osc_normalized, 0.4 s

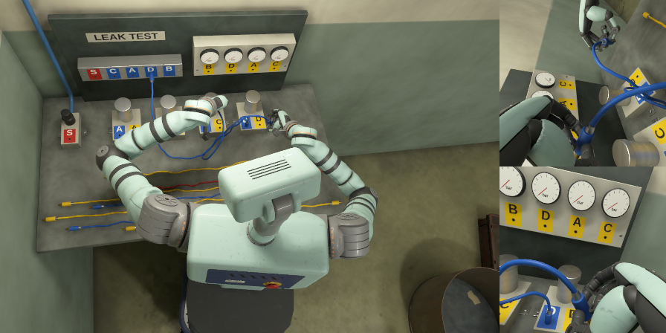R 489 -57 178, 14 56 -82, 99 -12 9, 0, tips 14 27 89, 17 49 91, 4 31 63. L 490 137 247, 45 22 -87, -60 79 -12, 0, tips 14 -27 90, 15 -49 92, 5 -28 67. Base. Camera -228 137 1340, 42 -11 -90, 5 -99 14

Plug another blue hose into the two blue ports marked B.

[-0.027, 0.323, 0.037, 0.404, 0.009, -0.113, 1.00, 0.000, 0.000, 0.000, 0.000, 0.000, 0.000, 0.000, 0.000, 0.000, 0.417, -0.366, -0.104, -0.054, -0.026, -0.436, 1.00, 0.000, 0.000, 0.000, 0.000, 0.000, 0.000, 0.000, 0.000, 0.000, 0.000, 0.000, 0.000]
